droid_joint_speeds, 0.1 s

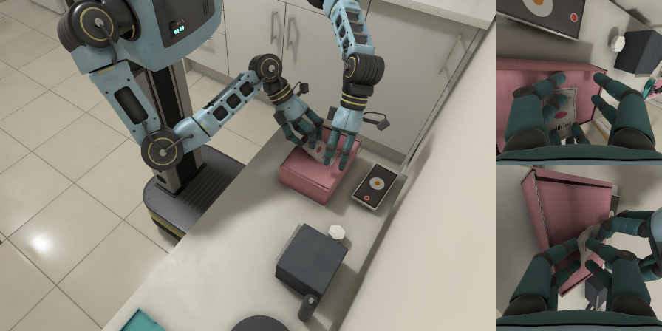R joints 33 12 -62 110 -1 -95 64, 478 5 95, 65 1 -76, 76 -2 65, 6, tips 19 -6 131, 19 16 131, -19 17 130, -19 -6 131. L joints 76 22 -89 73 -86 56 -34, 563 -12 96, 12 -48 -87, 15 -86 50, 38, tips 19 27 131, 19 -27 131, -19 -27 131, -19 27 131. Torso joints 667. Base. Camera 686 -554 755, -36 49 -80, 82 57 -2

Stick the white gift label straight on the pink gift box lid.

[-0.13, 0.04, -0.11, 0.20, -0.13, -0.12, 0.08, 0.95, 0.000, 0.000, 0.000, 0.000, 0.000, 0.000, 0.000, 0.000, 0.000, 0.000, 0.000, 0.000, 0.00, 0.00, 0.00, 0.01, 0.00, 0.00, 0.01, 0.53, 0.000, 0.000, 0.000, 0.000, 0.000, 0.000, 0.000, 0.000, 0.000, 0.000, 0.000, 0.000, 0.000, 0.000, 0.000, 0.00]
